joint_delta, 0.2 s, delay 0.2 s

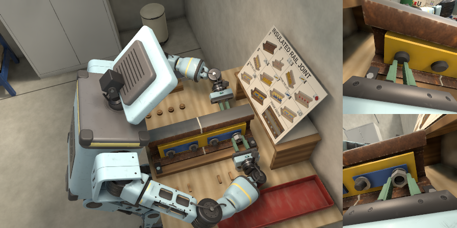R joints 91 34 -90 64 1 60 -115, 581 -76 98, 0 100 1, 100 0 -1, 35. L joints 91 38 -76 77 -46 52 -77, 580 78 98, 1 -90 -43, -100 -2 1, 16. Torso joints 409. Base. Camera 251 -766 1316, 4 61 -79, 97 -22 -12

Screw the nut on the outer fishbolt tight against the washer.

R546499412504579503821492 L502495499503499495504500 T499 B500500500
